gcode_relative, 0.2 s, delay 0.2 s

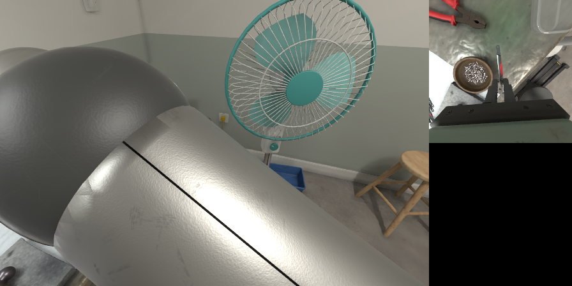R 698 -200 98, 0 0 -100, -75 -66 0, 12. Base. Camera 294 7 473, 27 -77 -58, -94 -33 0

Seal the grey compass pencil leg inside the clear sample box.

G91 G1 X0.0 Y0.0 Z0.0 A0.0 B0.0 C0.0 S0.2
M100 (base) 0.0 -4.5 0.0
